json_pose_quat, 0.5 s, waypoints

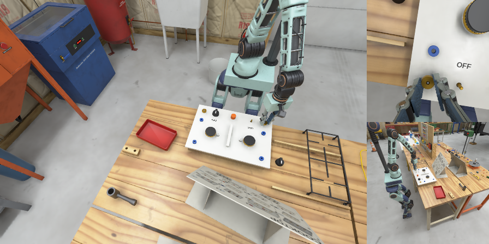R 333 153 948, 0 -1 -100, 43 -90 1, 23. Base. Camera 934 -41 1717, -52 -22 -82, -31 95 -6
{"arm": {"position": [0.333, 0.153, 0.948], "rotation": [0.003, 0.975, 0.222, 0.000], "gripper": 0.023}, "base": [0.000, 0.000, 0.000]}

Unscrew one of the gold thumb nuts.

{"arm": {"position": [0.332, 0.152, 0.947], "rotation": [0.001, 0.709, 0.705, -0.003], "gripper": 0.012}}
